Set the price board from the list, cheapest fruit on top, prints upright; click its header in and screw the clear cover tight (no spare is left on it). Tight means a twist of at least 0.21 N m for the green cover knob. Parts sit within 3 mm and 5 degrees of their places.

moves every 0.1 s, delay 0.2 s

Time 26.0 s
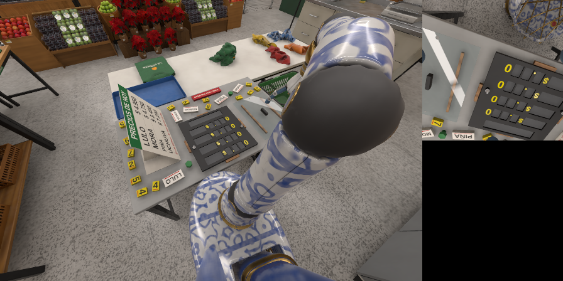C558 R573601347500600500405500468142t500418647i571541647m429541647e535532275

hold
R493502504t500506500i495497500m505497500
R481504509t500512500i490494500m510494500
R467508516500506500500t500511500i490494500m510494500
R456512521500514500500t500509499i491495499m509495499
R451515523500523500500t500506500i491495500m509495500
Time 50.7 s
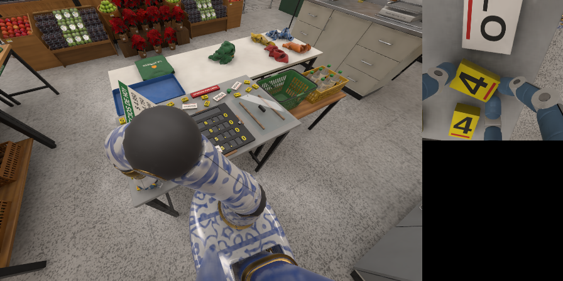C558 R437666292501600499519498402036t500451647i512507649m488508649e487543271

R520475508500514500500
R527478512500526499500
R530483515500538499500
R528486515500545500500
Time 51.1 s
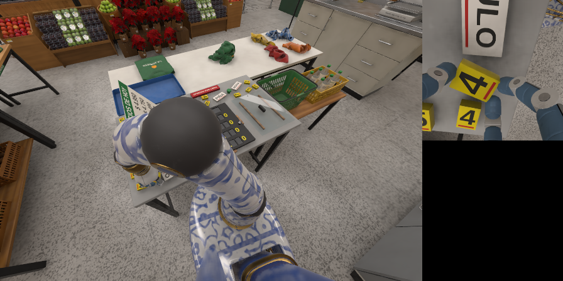C558 R441659294499600499510499400036t500451647i512507649m488508649e495539271

R525487514500547500500
R523487514500547499500
R522487514500546499500
R522486514500546500500
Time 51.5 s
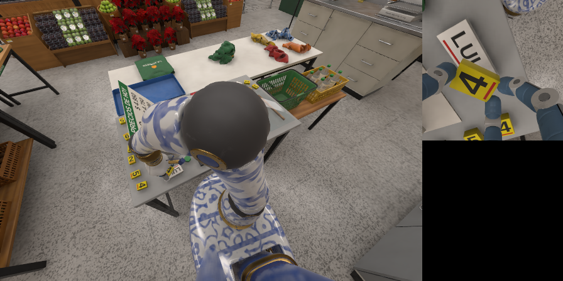C558 R452652300498600499451498413036t500451647i512507649m488508649e507534272

R524485515500546499500
R526484517500546499500
R529482519500545499500
R535479523500542500500e539499506
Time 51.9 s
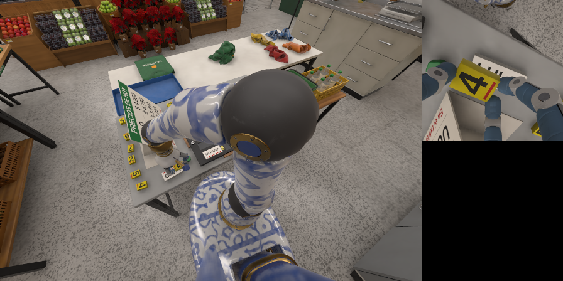C558 R462646306498600500407498463036t500451647i512507649m488508649e518532274

R540476526500537499500e543501505
R544474529500527499500
R546472531500517499500
R540475526500508499500
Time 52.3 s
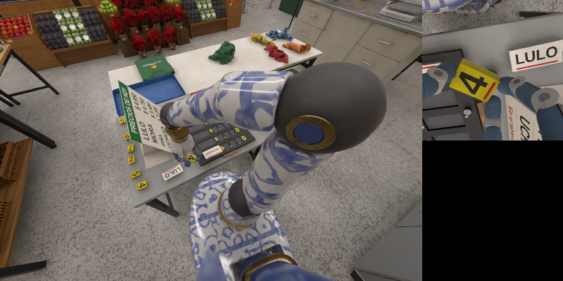C558 R476637316498600500403498523036t500451647i512507649m488507649e535532276

R530482520
R516490511
hold
R500499501501500499500
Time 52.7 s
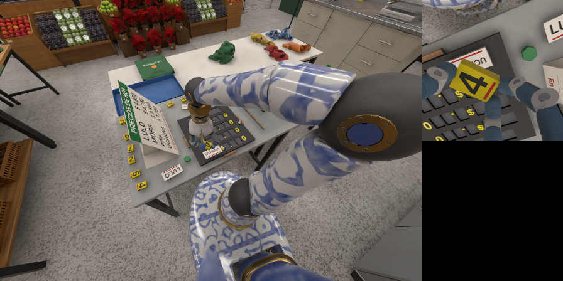C558 R492627327498600500408498539036t500451647i512507649m488508649e549534275

hold
R500500500
hold
B500503501
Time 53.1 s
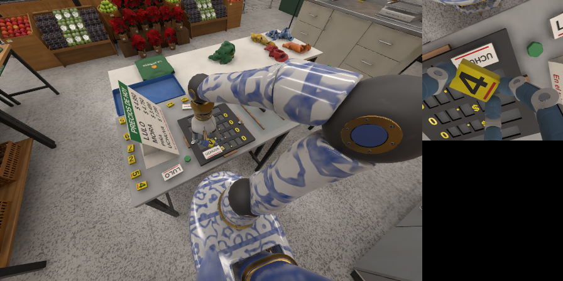C558 R494626328499600501408499539036t500451647i512507649m488508649e549534274

B499510503
B498517506
B498523509
B497529511
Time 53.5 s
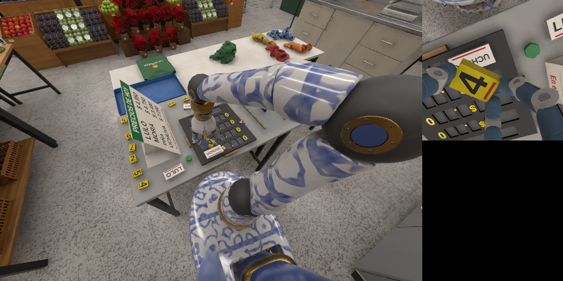C558 R494626328499600501408499539036t500451647i512507649m488508649e550534274

B496535513
B496540514
B496544516
B495547517
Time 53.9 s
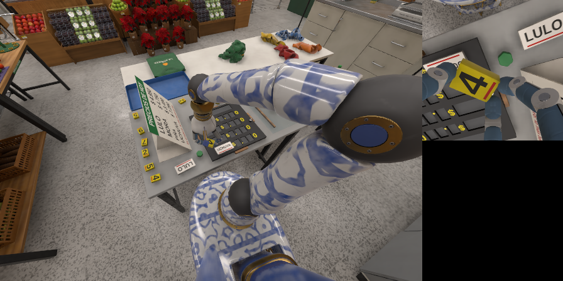C558 R494626328499600501408499539036t500451647i512507649m488508649e551534275

B494549518
B494550518
B495550518
B495549517
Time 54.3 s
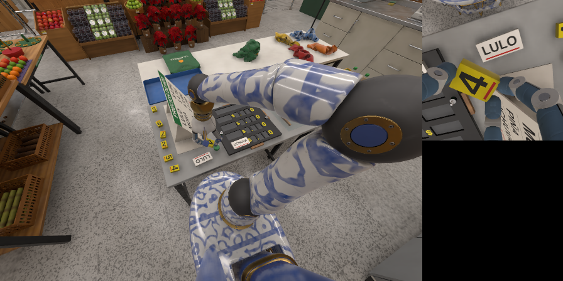C558 R494626328499600501408499539036t500451647i512507649m488508649e552534275

B495547517
B495543516
B496539514
B497534512
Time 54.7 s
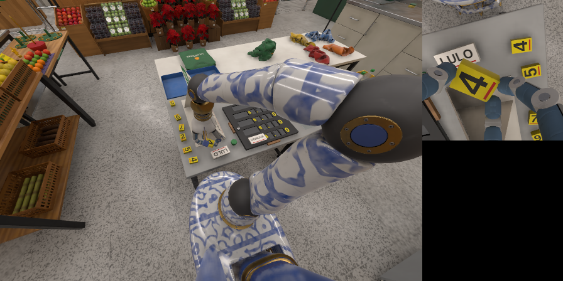C558 R494626328499600501408499539036t500451647i512507649m488508649e552534275

B497529510
B498522508
B498516506
B499509503
